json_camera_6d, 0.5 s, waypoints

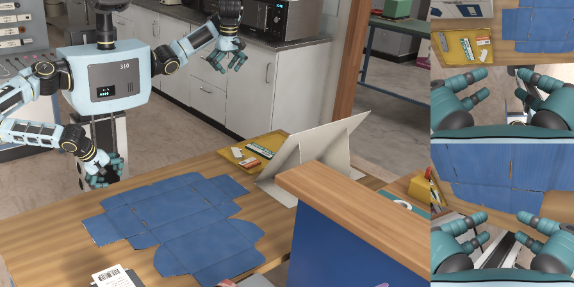R -343 117 1487, 39 60 70, -73 66 -17, 40, tips 19 -28 112, 19 28 113, -19 28 113, -19 -28 113. L 39 -251 1561, -4 89 46, -83 23 -51, 40, tips 19 28 113, 19 -28 112, -19 -28 112, -19 28 112. Base. Camera 890, 3 -89 -45
{"right": {"position": [-0.343, 0.117, 1.487], "rotation": [0.564, 0.440, -0.699, -0.728, 0.665, -0.168], "gripper": 0.040, "thumb": [0.019, -0.028, 0.112], "index": [0.019, 0.028, 0.113], "middle": [-0.019, 0.028, 0.113], "ring": [-0.019, -0.028, 0.113]}, "left": {"position": [0.039, -0.251, 1.561], "rotation": [0.561, 0.396, -0.728, -0.827, 0.229, -0.513], "gripper": 0.040, "thumb": [0.019, 0.028, 0.113], "index": [0.019, -0.028, 0.112], "middle": [-0.019, -0.028, 0.112], "ring": [-0.019, 0.028, 0.112]}, "base": [0.000, 0.000, 0.000]}

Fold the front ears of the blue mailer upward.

{"right": {"position": [-0.364, 0.136, 1.472], "rotation": [0.557, 0.397, -0.729, -0.767, 0.582, -0.270], "gripper": 0.040, "thumb": [0.019, -0.029, 0.113], "index": [0.019, 0.028, 0.113], "middle": [-0.019, 0.028, 0.113], "ring": [-0.019, -0.028, 0.113]}, "left": {"position": [0.039, -0.251, 1.561], "rotation": [0.561, 0.396, -0.727, -0.827, 0.229, -0.513], "gripper": 0.040, "thumb": [0.019, 0.029, 0.113], "index": [0.019, -0.028, 0.112], "middle": [-0.019, -0.028, 0.112], "ring": [-0.019, 0.028, 0.112]}, "base": [0.000, 0.000, 0.000]}
